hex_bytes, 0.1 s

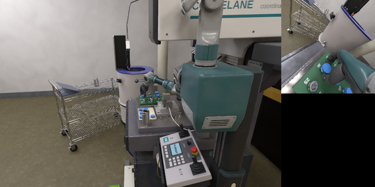R 11 542 1368, 1 100 0, -32 1 95, 39, tips 14 20 124, 24 74 126, 6 74 125, -10 43 59, -22 40 54. Base. Camera 610, -1 36 93, 100 3 0

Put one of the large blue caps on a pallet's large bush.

8047E57B480080080097C8008008008008008008008008007F4813819800800800800800800
